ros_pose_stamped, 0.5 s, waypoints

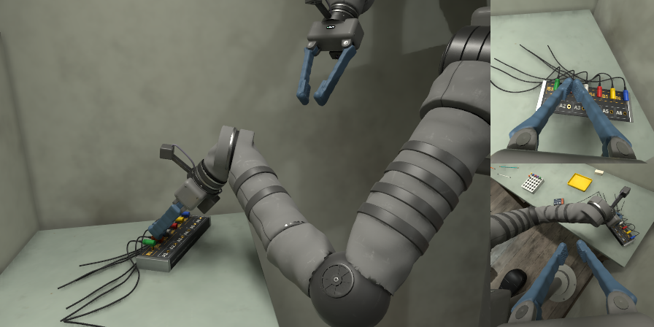R 328 271 316, -9 64 -76, 99 14 0, 20. L 549 502 54, 62 35 -70, 49 -87 0, 0. Camera -161 899 417, 71 -65 -28, -69 -73 -5
right_pose: {position: {x: 0.3276, y: 0.2706, z: 0.3155}, orientation: {x: -0.617, y: -0.708, z: -0.225, w: 0.260}}
right_gripper: {position: 0.0201}
left_pose: {position: {x: 0.5492, y: 0.5016, z: 0.0539}, orientation: {x: -0.893, y: -0.233, z: -0.374, w: 0.097}}
left_gripper: {position: 0.0000}

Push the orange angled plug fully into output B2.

right_pose: {position: {x: 0.3280, y: 0.2708, z: 0.3154}, orientation: {x: -0.617, y: -0.708, z: -0.225, w: 0.260}}
left_pose: {position: {x: 0.5491, y: 0.5041, z: 0.0667}, orientation: {x: -0.894, y: -0.232, z: -0.370, w: 0.098}}
left_gripper: {position: 0.0002}
